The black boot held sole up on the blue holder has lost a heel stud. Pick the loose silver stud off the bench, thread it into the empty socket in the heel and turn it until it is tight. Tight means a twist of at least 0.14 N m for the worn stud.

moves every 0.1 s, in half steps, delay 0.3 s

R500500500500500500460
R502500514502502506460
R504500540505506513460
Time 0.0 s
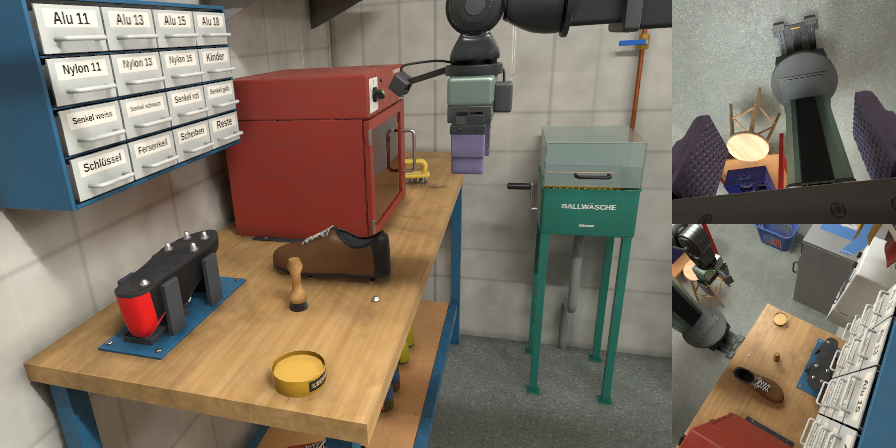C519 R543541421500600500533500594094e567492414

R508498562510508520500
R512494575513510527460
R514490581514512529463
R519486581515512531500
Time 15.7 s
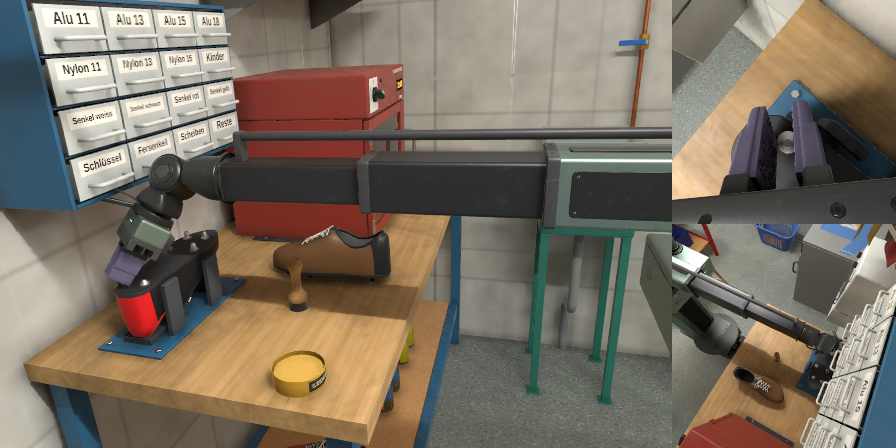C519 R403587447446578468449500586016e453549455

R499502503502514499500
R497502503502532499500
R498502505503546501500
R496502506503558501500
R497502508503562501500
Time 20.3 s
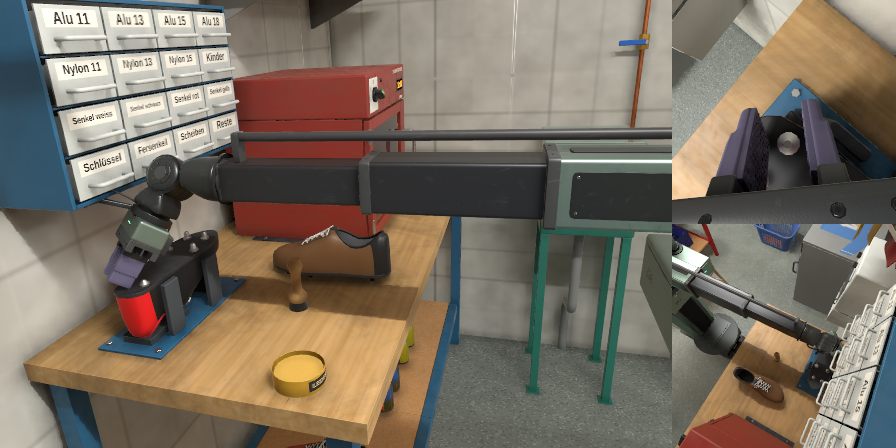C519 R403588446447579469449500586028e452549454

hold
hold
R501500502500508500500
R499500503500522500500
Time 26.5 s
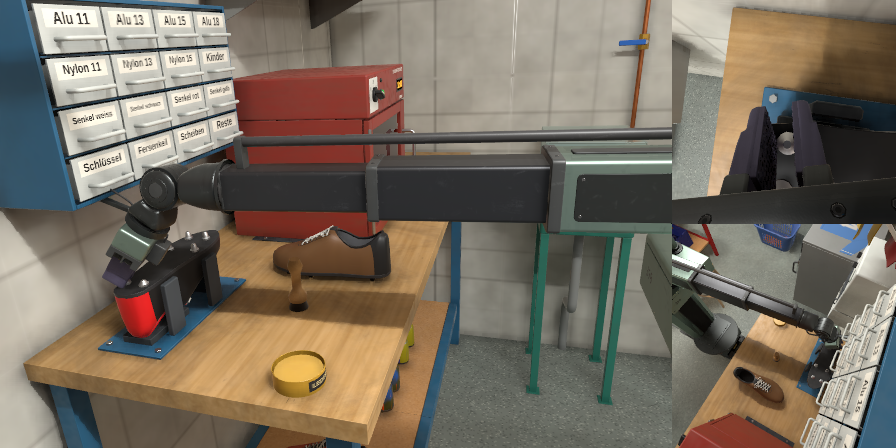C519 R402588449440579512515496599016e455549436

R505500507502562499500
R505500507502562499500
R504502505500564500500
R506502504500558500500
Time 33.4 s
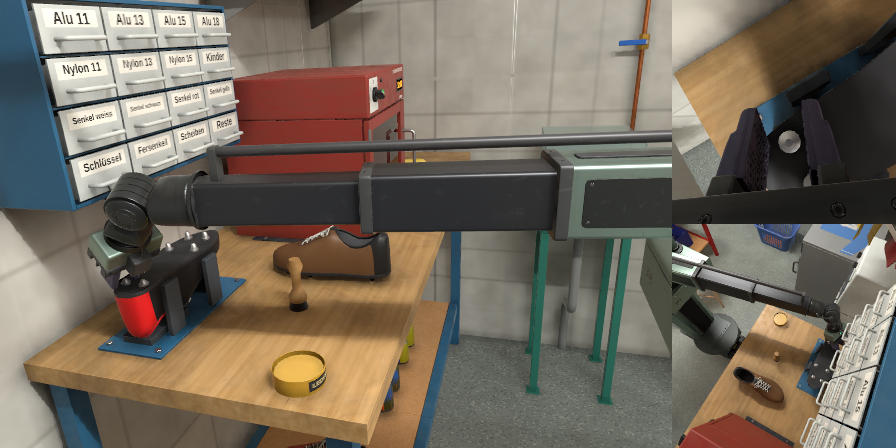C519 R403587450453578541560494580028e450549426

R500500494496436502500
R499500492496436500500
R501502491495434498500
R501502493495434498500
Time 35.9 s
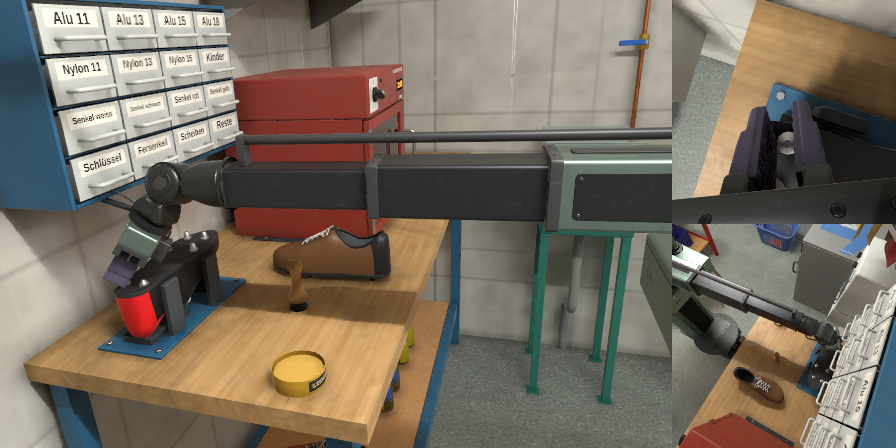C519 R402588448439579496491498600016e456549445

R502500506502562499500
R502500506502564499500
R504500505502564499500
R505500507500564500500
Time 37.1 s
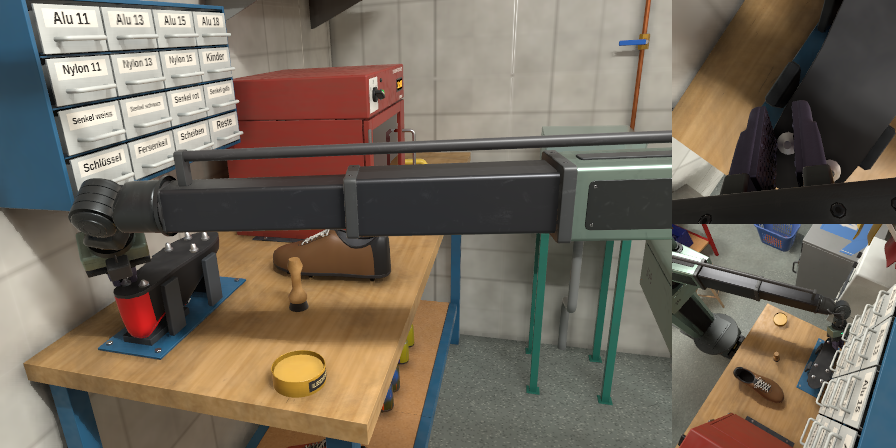C519 R404588451479579558592495540016e439549420

hold
R500500500502494499500
R497498499502482499500
R497498497501466502500
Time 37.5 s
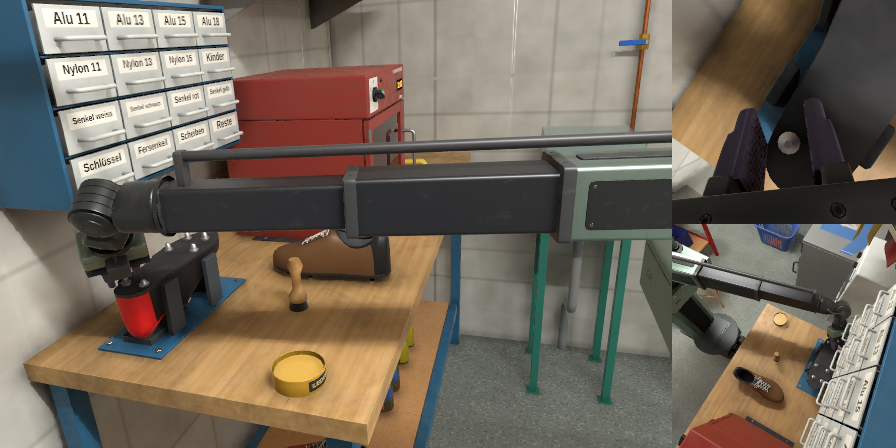C519 R404588451479579558591494540031e439549420

R497498497501452502500
R496498495501446502500
R495498493501444502500
R496498495499444503500
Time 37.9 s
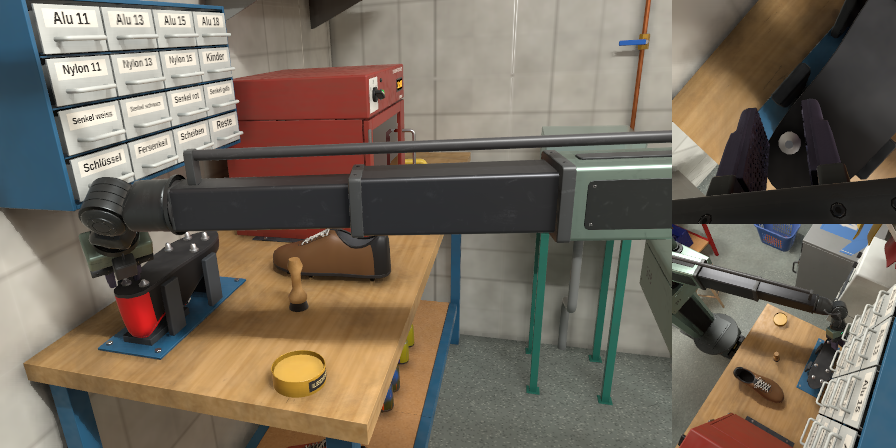C519 R404587451469578554582494556028e442549421

R498498496499444503500
R498500494498442501500
R497500493496442502500
R497500493496444500500
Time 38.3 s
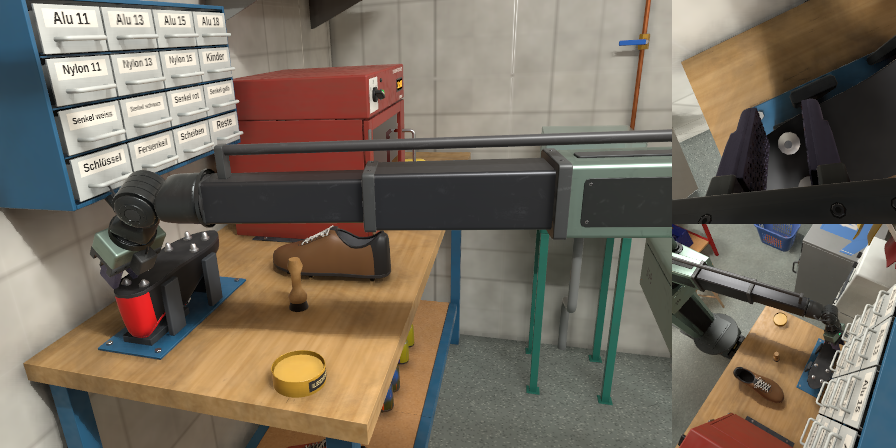C519 R403587450447578534548495588028e453549429

R500502494497444499500
R500502496497450499500
R500502496497462499500
R500502496497476499500
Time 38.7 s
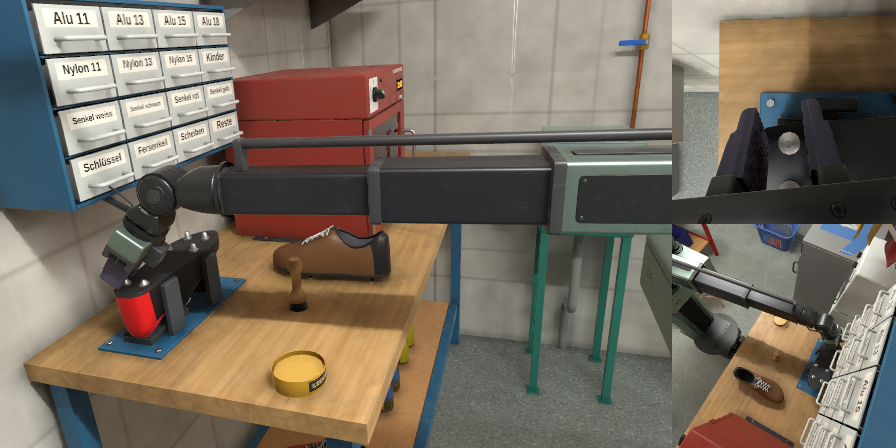C519 R402587448438578507507496600028e457549439

hold
R500500500
hold
hold
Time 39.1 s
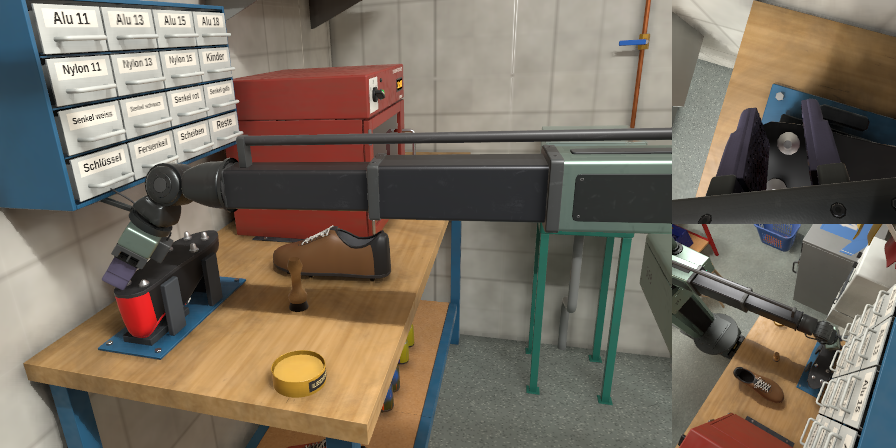C519 R402588448439579494487498599028e456549444

R500500500500500500472
hold
hold
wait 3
R499500503500508500500
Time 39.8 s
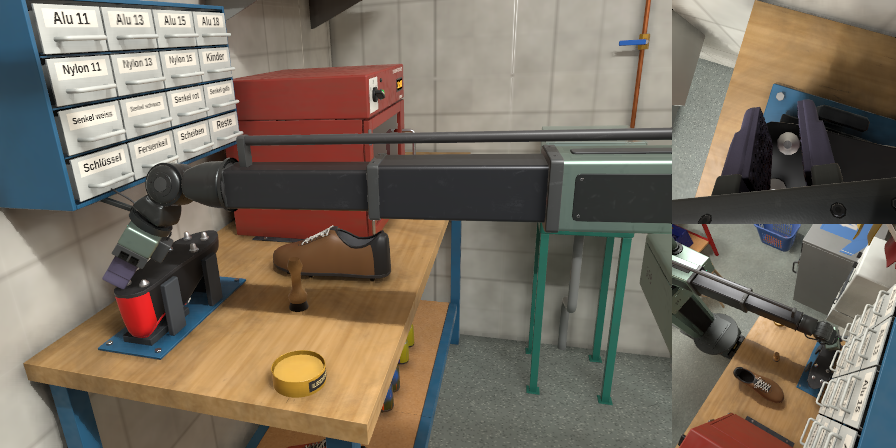C519 R402588448439579494487498599017e456549444

R499500503500520500500
R500500504502534499500
R500500504502548499500
R500500506502556499500
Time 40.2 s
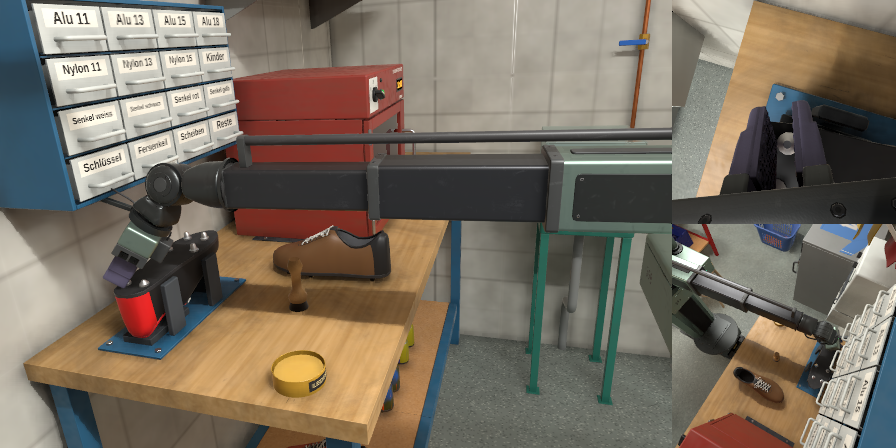C519 R402588448438579497492498600016e456549443

R500500506502558499500
R500500506502558499500
R500500506501558497500
R502500506501552497500
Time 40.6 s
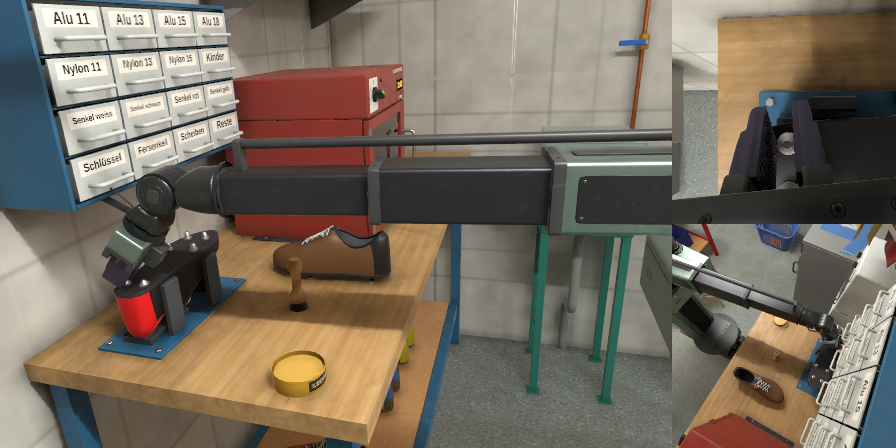C519 R402588449441579517523496597016e455549436

R502500504502544499500
R502500504502538499500
R503502503500536500500
R503502503500536500500
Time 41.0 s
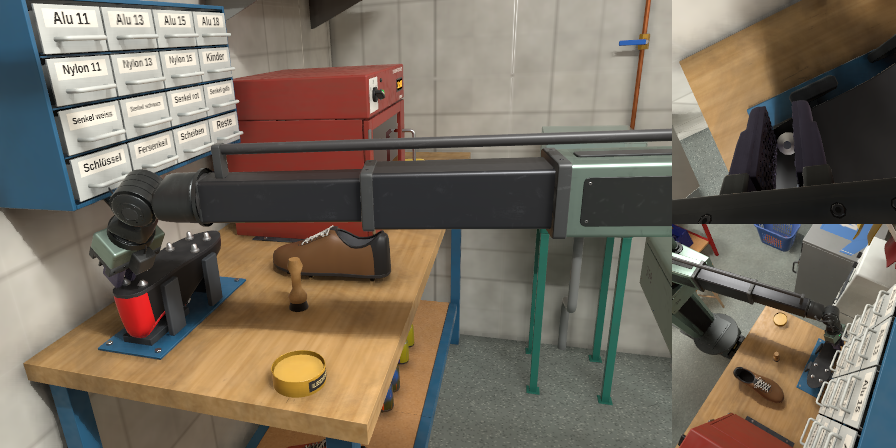C519 R403588451456579542564495577016e448549426

R502500504500536500500
R502500504499532498500
R503500501499526498500
R501500502500518500500
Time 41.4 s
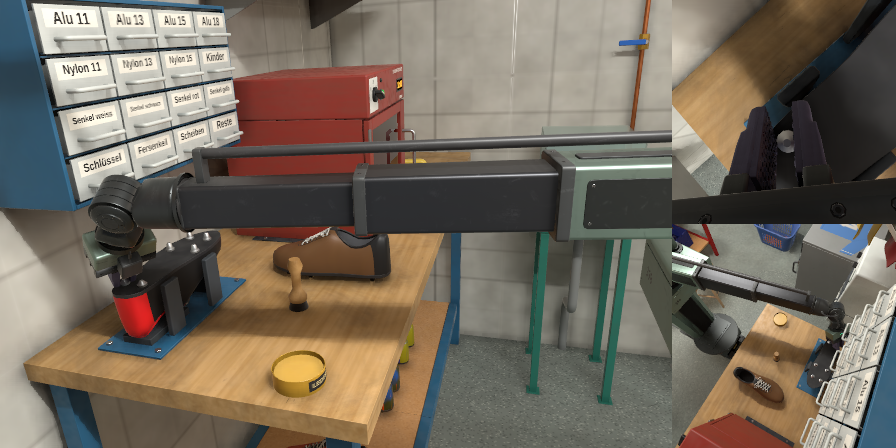C519 R403588451469579553582495557016e442549422

hold
hold
R503500501500502500500
hold
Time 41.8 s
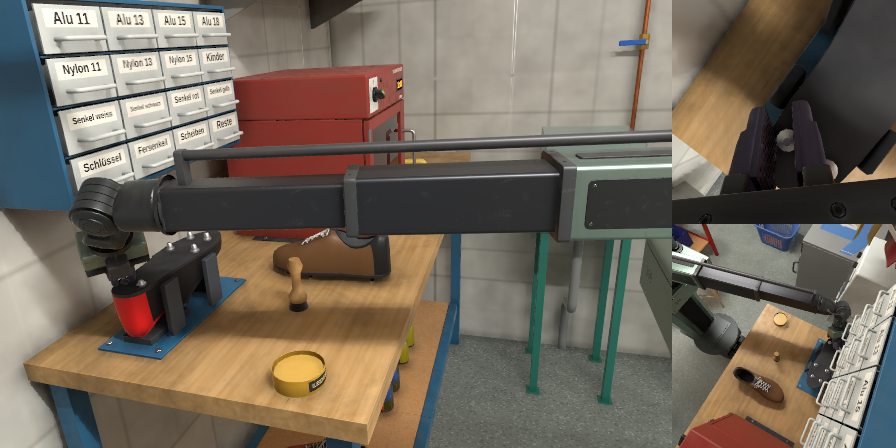C519 R403588452478579557590495542016e439549421

hold
hold
R500500500502500499515
R500500500502500499512
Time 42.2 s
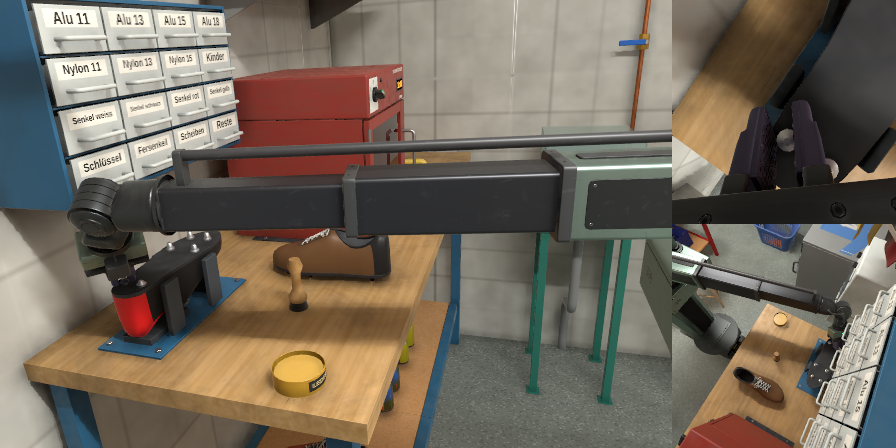C519 R403588452478579557591495541016e439549421

hold
hold
hold
hold
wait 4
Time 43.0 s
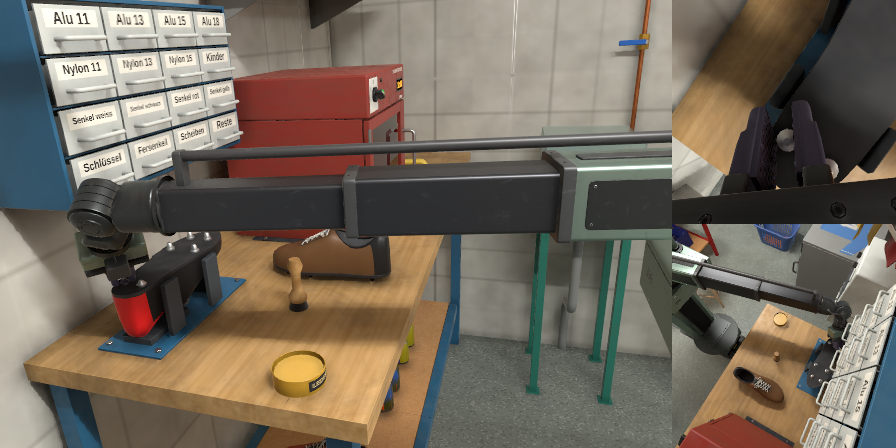C519 R403588452478579558591494542016e439549421

R498500501500494500500
R498498501501482502500
R496496500502466504500
R493496499502454504500
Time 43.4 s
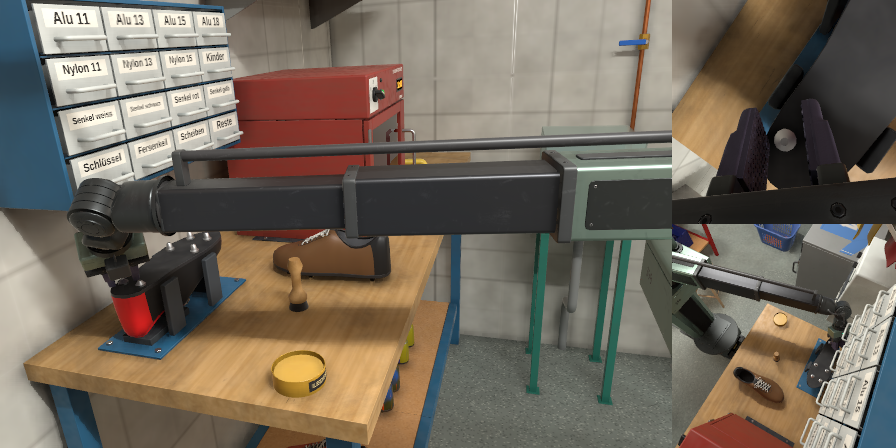C519 R403588452478579558591494542028e439549421

R493498499501448502500
R494500496500444500500
R497502497499450498500
R498502496497464499500
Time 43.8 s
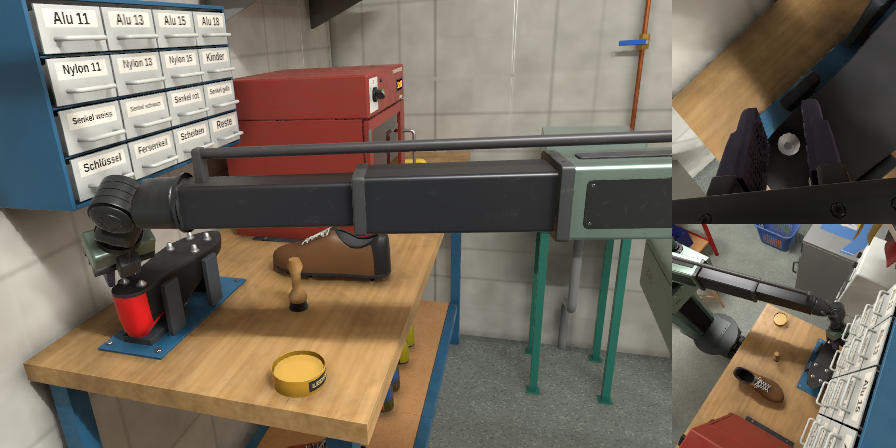C519 R402587452462578550576495565028e444549423

R499502498497478499500
hold
R500500500
hold
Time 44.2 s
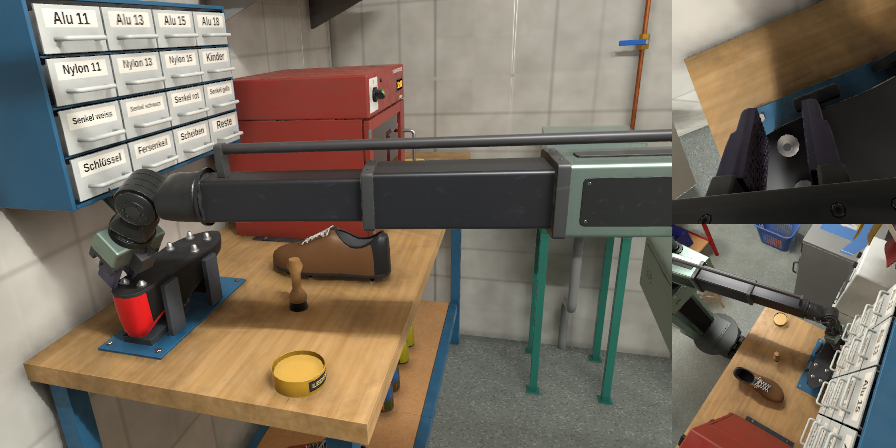C519 R401588451448579534550495587028e451549430

hold
hold
R501500497500500500472
hold
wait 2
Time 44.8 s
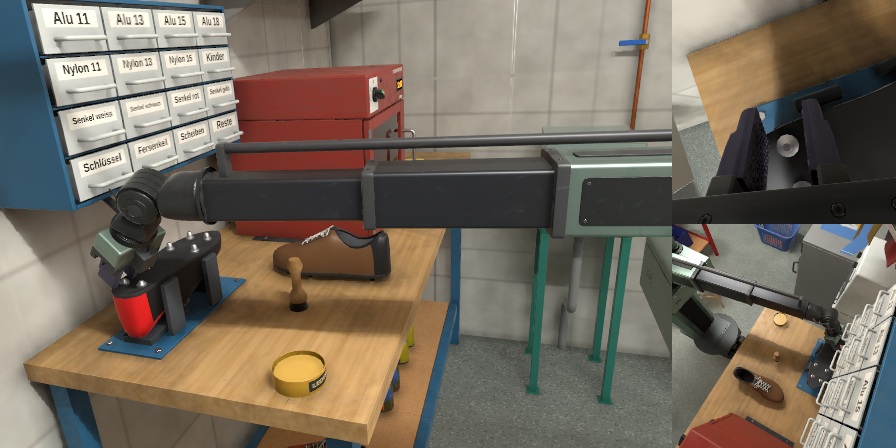C519 R401588451448579533549495587028e451549430

hold
hold
R500500500500502500500
R501500502500514500500
